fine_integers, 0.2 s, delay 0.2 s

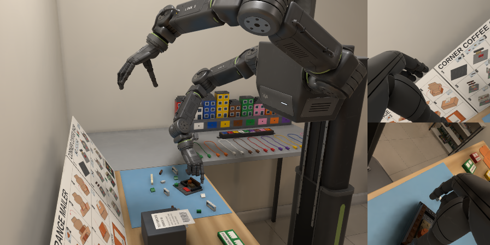R 328 -196 843, -1 0 -100, -31 95 1, 51, tips 13 -4 105, 13 83 105, 5 36 62, -9 34 56, -18 33 50. L 568 -22 1250, 0 0 -100, -100 0 0, 81, tips 13 10 103, 18 -89 104, 3 -90 105, -11 -90 102, -24 -88 86. Base. Camera 697 898 1412, -27 -92 -29, -96 27 1
32789,-19560,84289,4883,-30945,-65,5088,1286,-388,10465,1257,8282,10525,523,3638,6188,-861,3398,5564,-1764,3311,4959,56848,-2239,124968,22214,-22208,-46,8060,1266,1036,10330,1773,-8906,10424,334,-8957,10524,-1054,-9009,10211,-2367,-8790,8573,0,0,0

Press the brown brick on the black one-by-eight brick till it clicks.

34022,-22981,84628,4639,-29999,1975,4211,1293,200,10473,1263,7482,10536,524,3651,6132,-865,3398,5570,-1800,3308,4886,56843,-2244,124970,22211,-22205,-55,8060,1266,1036,10330,1773,-8906,10424,334,-8957,10524,-1054,-9009,10211,-2367,-8790,8573,19,4,3
